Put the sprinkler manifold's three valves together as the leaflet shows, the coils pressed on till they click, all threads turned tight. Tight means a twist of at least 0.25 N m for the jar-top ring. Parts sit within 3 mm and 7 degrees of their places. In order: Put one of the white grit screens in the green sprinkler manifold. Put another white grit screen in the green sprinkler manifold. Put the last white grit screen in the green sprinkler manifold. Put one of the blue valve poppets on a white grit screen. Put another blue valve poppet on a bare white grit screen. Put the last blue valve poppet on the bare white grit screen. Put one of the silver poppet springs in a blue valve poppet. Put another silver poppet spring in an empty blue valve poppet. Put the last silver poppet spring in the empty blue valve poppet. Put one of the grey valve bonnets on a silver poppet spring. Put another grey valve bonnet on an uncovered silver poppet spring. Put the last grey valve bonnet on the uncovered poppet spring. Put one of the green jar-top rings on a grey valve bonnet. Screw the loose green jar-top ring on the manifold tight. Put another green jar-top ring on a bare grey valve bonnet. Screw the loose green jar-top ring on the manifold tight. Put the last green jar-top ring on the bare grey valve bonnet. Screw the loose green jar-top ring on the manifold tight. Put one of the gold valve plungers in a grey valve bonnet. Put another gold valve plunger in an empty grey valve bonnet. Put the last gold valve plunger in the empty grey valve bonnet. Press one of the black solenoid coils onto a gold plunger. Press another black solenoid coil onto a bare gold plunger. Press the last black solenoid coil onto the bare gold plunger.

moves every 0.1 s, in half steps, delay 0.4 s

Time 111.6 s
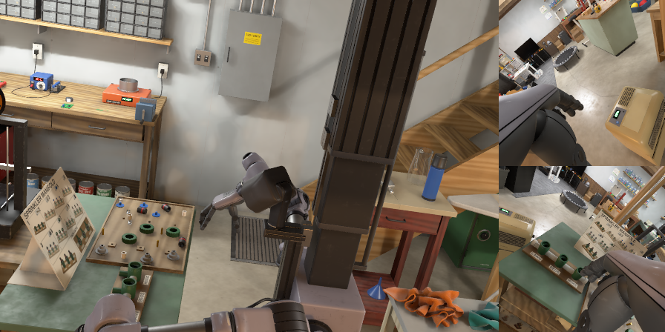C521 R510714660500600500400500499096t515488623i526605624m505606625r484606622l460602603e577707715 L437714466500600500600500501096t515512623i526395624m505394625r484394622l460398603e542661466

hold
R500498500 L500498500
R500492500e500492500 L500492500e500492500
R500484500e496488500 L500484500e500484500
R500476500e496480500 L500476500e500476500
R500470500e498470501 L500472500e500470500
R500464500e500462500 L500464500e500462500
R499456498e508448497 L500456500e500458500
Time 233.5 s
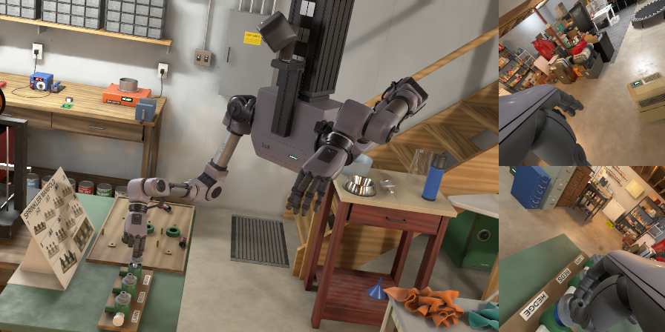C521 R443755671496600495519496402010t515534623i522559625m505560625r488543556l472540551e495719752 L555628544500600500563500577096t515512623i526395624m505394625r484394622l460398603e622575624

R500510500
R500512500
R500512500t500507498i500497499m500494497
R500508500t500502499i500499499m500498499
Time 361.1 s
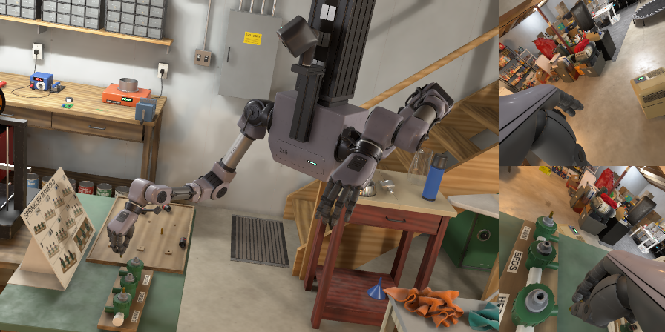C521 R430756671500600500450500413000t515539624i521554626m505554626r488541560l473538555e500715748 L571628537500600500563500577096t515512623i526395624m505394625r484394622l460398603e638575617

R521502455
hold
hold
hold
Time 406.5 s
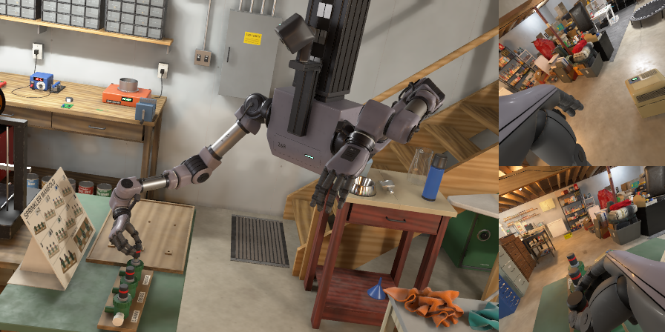C521 R441752672572555458451498413021t515528624i522565626m505564625r488543556l472539551e482705757 L570628552500600500563500577096t515512623i526395624m505394625r484394622l460398603e637575632

hold
R498502501t502516496i499489497m500493498l500501500
R498504501t503526491i499483494m500488495l500501501
R500508500t504532487i498481492m500485493
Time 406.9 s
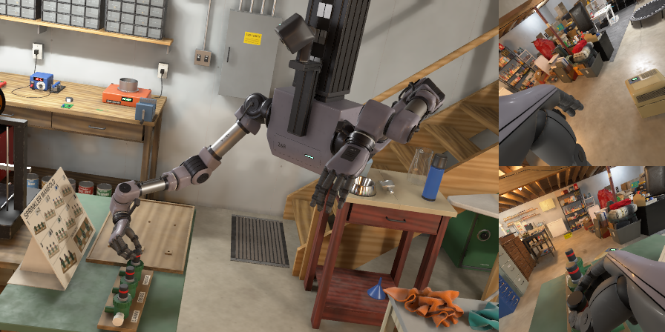C521 R441757672572555458451498413021t515528624i522565626m505564625r488543556l472539551e481705755 L570628552500600500563500577096t515512623i526395624m505394625r484394622l460398603e637575632

R501514502t504533486i498480492m500484493
R501520502m500485494
R502526503m500486495l500500499
Rt502534486i499482494m500485494
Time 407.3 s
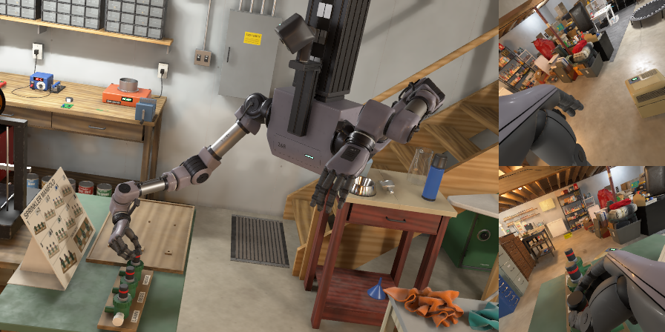C521 R441757672572555458451498413020t515529624i522564625m505564625r488543556l472540551e481704754 L570628552500600500563500577096t515512623i526395624m505394625r484394622l460398603e637575632

hold
hold
R503510505t500519494i499491497m500493497
R503500505t499500500i500500499m500499500
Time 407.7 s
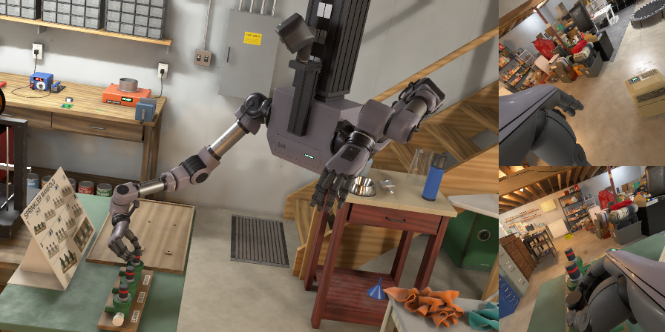C521 R441758671573555458452497413020t518528624i522563625m505562624r488543556l472540551e480704753 L570628552500600500563500577096t515512623i526395624m505394625r484394622l460398603e637575632

R503496505t500499500i500501500m500501500
R502494503
Rt501499500i500499500m500500499
Ri500500499m500500499
Rt500495500i500503500m500504500l500500501
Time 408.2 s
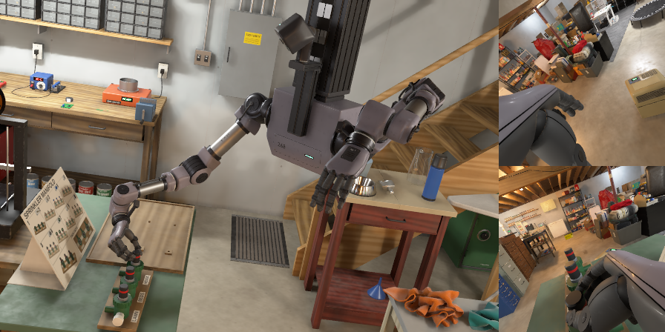C521 R441758671572555458452497413021t518527624i522564625m505563624r488543556l472540551e481704753 L570628552500600500563500577096t515512623i526395624m505394625r484394622l460398603e637575632

Rt499493500i501508500m500509501r500498504l500499504
Rt498493500i501511500m500511501r500497507
Rt498496500i501507500m500507501l500499504
Rt498498500i500502500r500499505l500499504
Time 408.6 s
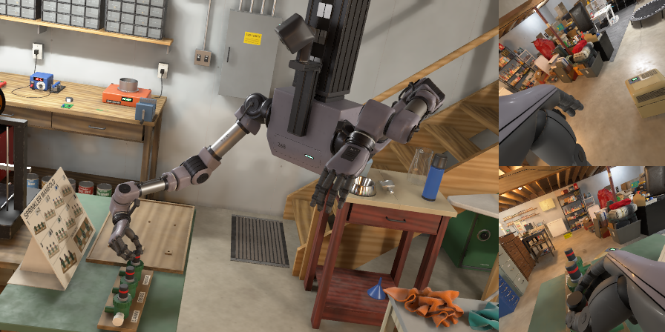C521 R441757672572555458451498413025t518525624i522567625m505565624r488543556l472540551e481705754 L570627552500600500563500577096t515512623i526395624m505394625r484394622l460398603e637575632

Rr500500504l500499504
R498496501t499499500i500501500m500501500l500499503
R488478508t499495500i500504500m500504500l500499502
R480454517501500502500t499492500i501508500m500508500
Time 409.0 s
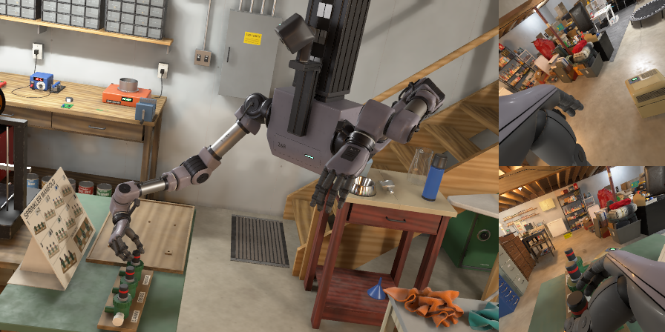C521 R441757672572555458451498413043t516518624i523577625m505576625r489540562l473539555e481705754 L570628552500600500563500577096t515512623i526395624m505394625r484394622l460398603e637575632

R487428532505500508500t500490500i501510500m500510500
R508412542510500515500t500490500i501509500m500509500
R540408550516500521500m500506500
R564416551518500524500
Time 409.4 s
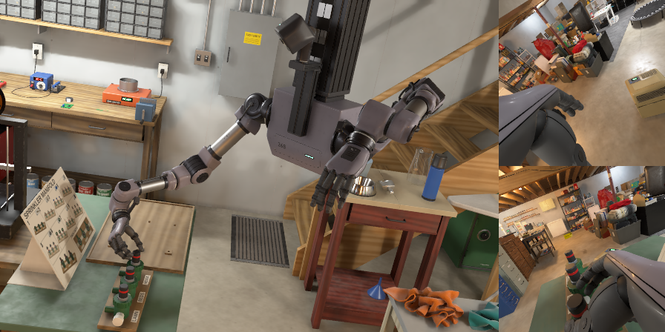C521 R440754673572555458451498413048t515516624i523578625m505578626r489540566l473538559e481704755 L570628552500600500563500577096t515512623i526395624m505394625r484394622l460398603e637575632

R584436555520500530500
R590456558519500533500
R575476549514498525500
R554488539507498515500
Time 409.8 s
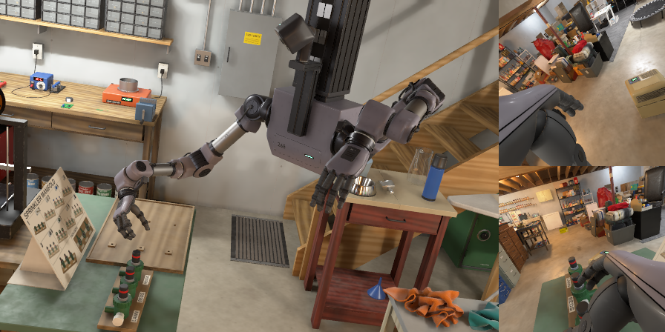C521 R443737682564567464451500413069t515505625i524588625m505589626r489540566l473538559e482705773 L570628552500600500563500577096t515512623i526395624m505394625r484394622l460398603e637575632

R524496523
hold
hold
hold
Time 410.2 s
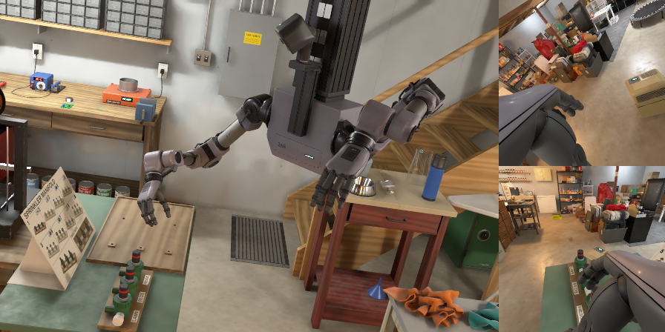C521 R458730693549583472451500413070t515504624i524589625m505589626r489540566l473538559e489702795 L570628552500600500563500577096t515512623i526395624m505394625r484394622l460398603e637575632

hold
hold
hold
hold
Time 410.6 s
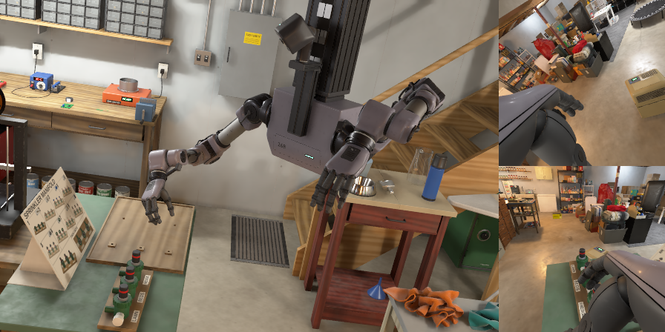C521 R460729695548583473451500413070t515504624i524589625m505589626r489540566l473538559e490700800 L570628552500600500563500577096t515512623i526395624m505394625r484394622l460398603e637575632

hold
hold
hold
hold
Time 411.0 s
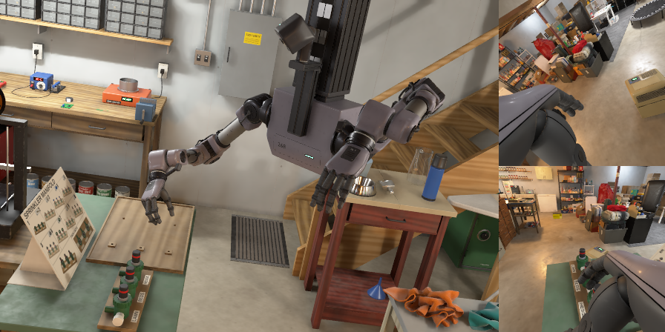C521 R460729695549583473451500413070t515504624i524589625m505589626r489540566l473538559e490700800 L570628552500600500563500577096t515512623i526395624m505394625r484394622l460398603e637575632

hold
hold
hold
hold
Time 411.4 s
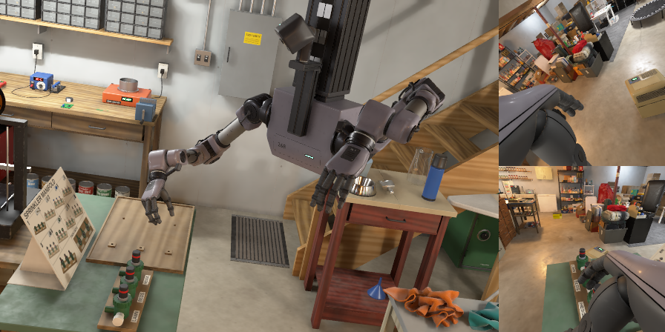C521 R460729695549583473451500413070t515504624i524589625m505589626r489540566l473538559e490700800 L570628552500600500563500577096t515512623i526395624m505394625r484394622l460398603e637575632

done
